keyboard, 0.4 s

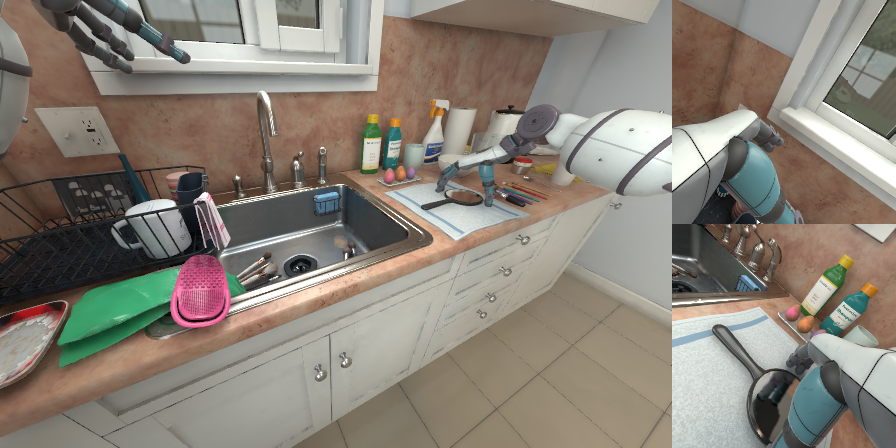R 416 312 671, -1 100 1, -72 -1 70, 119, tips 21 -18 150, 30 135 151, 6 133 152. L -339 -41 506, 28 55 79, 94 0 -33, 119, tips 21 13 152, 30 -130 154, 6 -130 154. Camera 331, 0 54 84, 100 0 0

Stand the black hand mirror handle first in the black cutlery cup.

R> x9 thumb 0 9 3 index 0 -8 3 middle 0 -7 1
